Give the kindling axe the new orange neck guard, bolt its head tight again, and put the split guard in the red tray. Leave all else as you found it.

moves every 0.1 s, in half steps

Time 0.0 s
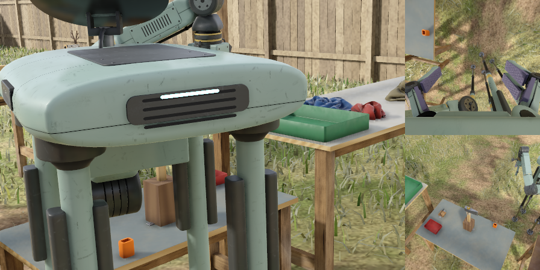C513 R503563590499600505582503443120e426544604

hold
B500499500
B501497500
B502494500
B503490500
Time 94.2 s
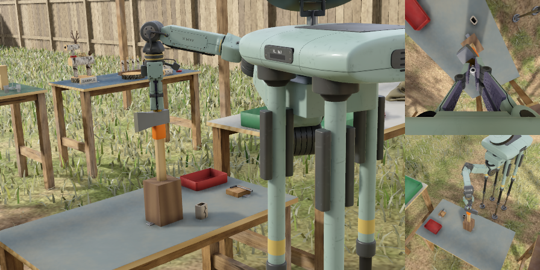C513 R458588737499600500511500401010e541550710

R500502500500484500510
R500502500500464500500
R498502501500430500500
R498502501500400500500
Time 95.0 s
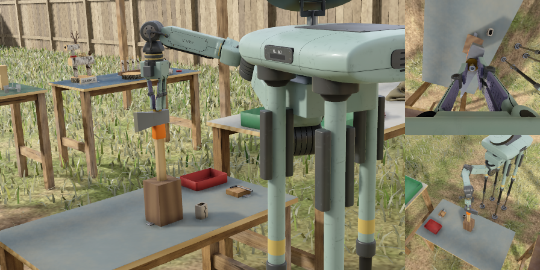C513 R458588737500600500592500461020e540554712

R500502500502384499500
R498502501500384500500
R498502501501382502500
R500500500501384502500
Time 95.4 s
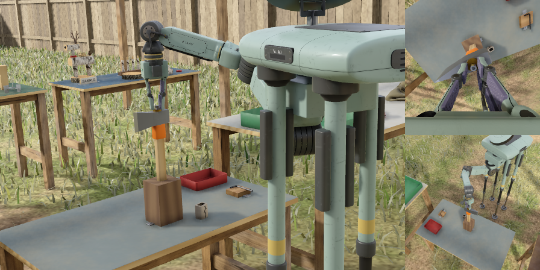C513 R457588737500600500595500531020e539557713

R502500499500380500500
R500500500500384500500
R500500500502382499500
R500500500502382501500
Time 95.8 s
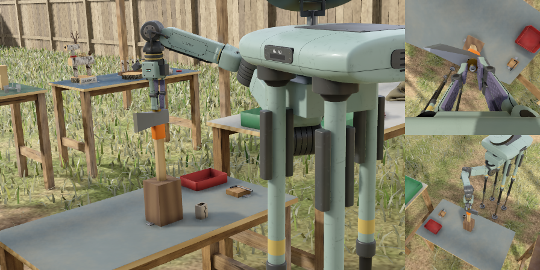C513 R458588737499600500541501591020e539559714

R500500500500382500500
R501500502500382500500
R500500500500384500500
R502500499502384499500
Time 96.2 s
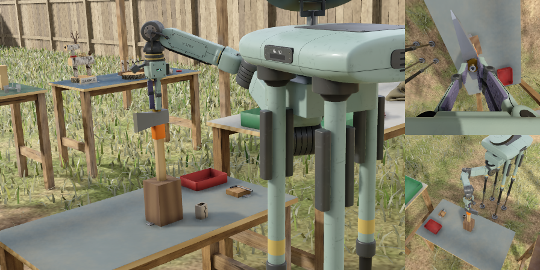C513 R458588737499600500451500587020e538562715

R502500499502384499500e502496499
R501500502500384500500
R501498502500384500500
R500498500500380500500
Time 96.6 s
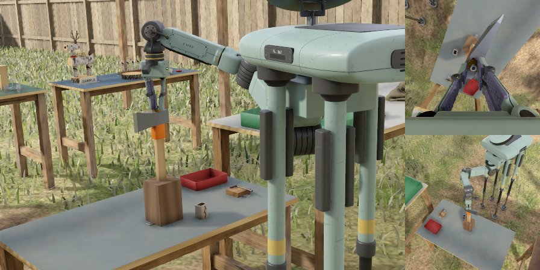C513 R458588737499600500406500534020e538562715

R500500500500382500500
R498500501500384500500e503488495
R499500502502382499500
R501498502502388501480
